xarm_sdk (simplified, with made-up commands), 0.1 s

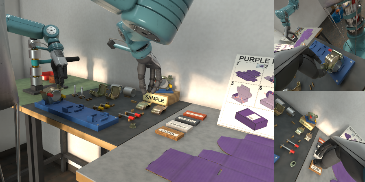R 518 -179 146, 0 1 -100, 100 0 0, 17, tips 15 31 124, 21 63 125, 4 63 125. L 416 238 101, 0 1 -100, 6 100 1, 14, tips 15 -27 124, 15 -68 125, 7 -43 71. Base. Camera -48 -671 335, 70 67 -25, 70 -71 6
right.set_servo_cartesian([518.2, -179.4, 145.8, -179.8, -0.4, 89.8])
right.set_gripper_position(147)
right.move_thumb(14.6, 31.1, 124.1)
right.move_index(21.4, 62.6, 125.4)
right.move_middle(4.4, 62.9, 125.4)
left.set_servo_cartesian([415.9, 237.9, 101.4, 179.4, -0.1, 176.7])
left.set_gripper_position(122)
left.move_thumb(15.3, -26.7, 124.3)
left.move_index(15.1, -67.8, 125.2)
left.move_middle(6.6, -43.2, 70.8)
base.move(0.0, 0.0, 0.0)

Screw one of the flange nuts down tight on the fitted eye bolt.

right.set_servo_cartesian([518.0, -179.4, 145.3, -179.7, -0.4, 89.8])
right.set_gripper_position(153)
right.move_thumb(14.7, 31.0, 124.1)
right.move_index(21.4, 63.4, 125.1)
left.set_servo_cartesian([415.9, 237.8, 100.4, 179.7, 0.3, 200.7])
left.set_gripper_position(125)
left.move_thumb(15.4, -26.1, 124.3)
left.move_index(15.6, -67.5, 125.0)
left.move_middle(6.6, -43.2, 72.3)
base.move(0.1, -0.1, 0.0)
